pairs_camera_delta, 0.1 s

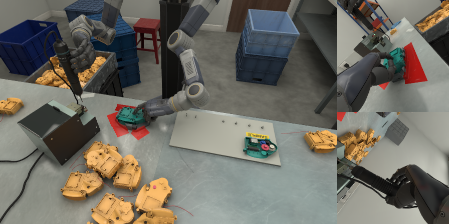R -310 -145 624, -38 70 -60, 92 28 -26, 38, tips 14 21 125, 22 74 125, 4 73 125, -12 73 121, -27 75 109. L -79 31 803, -37 64 67, 93 29 24, 0, tips 32 -78 95, 29 -110 121, 5 -40 64, -10 -37 59, -22 -37 54. Base. Camera 611, 0 -70 -71

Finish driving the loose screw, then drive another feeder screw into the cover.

R: position x=+0 y=+0 z=+0 grip=-15 thumb thumb_x=-2 thumb_y=+10 thumb_z=-2 index index_x=+0 index_y=-5 index_z=-1 middle middle_x=+0 middle_y=-4 middle_z=-1 ring ring_x=+0 ring_y=-1 ring_z=+0 little little_x=+0 little_y=+2 little_z=+0 | L: position x=+1 y=+4 z=+6 rotation rx=-0.2 ry=+1.3 rz=-1.1 thumb thumb_x=+1 thumb_y=+0 thumb_z=+0 index index_x=+0 index_y=+11 index_z=+4 middle middle_x=+0 middle_y=+0 middle_z=+0 ring ring_x=+0 ring_y=+0 ring_z=+0 little little_x=+0 little_y=+0 little_z=+0 | base forward=+0 left=+0 turn_left=+0.0
